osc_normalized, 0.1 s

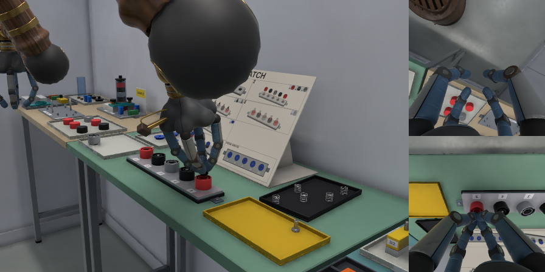R 516 -143 73, 30 0 -95, 68 70 21, 1, tips 0 -9 178, 10 0 178, 1 11 179, -11 0 179. L 286 659 124, 0 0 -100, -96 26 0, 47, tips 0 33 179, 33 0 179, 0 -34 179, -34 0 179. Base. Camera 11 -828 371, 58 77 -26, 80 -60 1

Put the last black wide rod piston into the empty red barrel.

[0.000, 0.000, 0.000, 0.000, 0.000, 0.000, 1.00, 0.000, 0.000, 0.000, 0.000, 0.000, 0.000, -0.007, 0.001, -0.005, 0.000, 0.000, 0.000, 0.000, 0.000, 0.000, 0.000, 0.000, 0.000, 0.52, 0.000, 0.000, 0.000, 0.000, 0.000, 0.000, 0.000, 0.000, 0.000, 0.000, 0.000, 0.000, 0.000, 0.000, 0.000]
